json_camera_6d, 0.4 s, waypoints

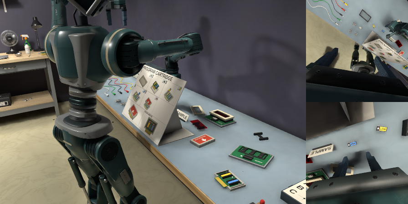R 113 -45 1522, 5 94 34, -42 -29 86, 54. L -195 -428 1460, 5 94 35, 75 20 -63, 110. Base. Camera 585, -5 -94 -35
{"right": {"position": [0.113, -0.045, 1.522], "rotation": [-0.905, 0.185, -0.383, -0.422, -0.290, 0.859], "gripper": 0.054}, "left": {"position": [-0.195, -0.428, 1.460], "rotation": [0.655, -0.293, 0.697, 0.755, 0.198, -0.626], "gripper": 0.110}, "base": [0.000, 0.000, 0.000]}

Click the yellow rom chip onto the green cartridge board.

{"right": {"position": [0.040, -0.032, 1.596], "rotation": [-0.986, 0.104, -0.133, -0.160, -0.333, 0.929], "gripper": 0.053}, "left": {"position": [-0.195, -0.428, 1.461], "rotation": [0.654, -0.294, 0.697, 0.755, 0.197, -0.626], "gripper": 0.110}, "base": [0.000, 0.000, 0.000]}
